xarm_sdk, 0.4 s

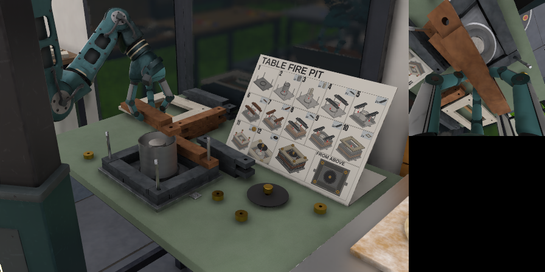R 295 -167 168, 3 -4 -100, 20 98 -3, 40, tips 0 -26 150, 30 17 153, -22 12 150. Base. Camera -711 -509 603, 88 18 -44, 19 -98 -2
arm.set_servo_cartesian([295.3, -167.3, 167.6, -178.1, 2.1, 168.6])
arm.set_gripper_position(232)
arm.move_thumb(0.0, -25.5, 150.4)
arm.move_index(30.2, 17.4, 153.1)
arm.move_middle(-21.6, 12.5, 150.1)
base.move(0.0, 0.0, 0.0)

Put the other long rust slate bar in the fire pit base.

arm.set_servo_cartesian([289.8, -166.2, 170.8, -178.2, 2.4, 168.6])
arm.set_gripper_position(146)
arm.move_thumb(0.0, -19.7, 147.9)
arm.move_index(11.7, 6.6, 145.7)
arm.move_middle(-12.0, 7.1, 145.4)
base.move(-95.1, -3.3, 4.1)
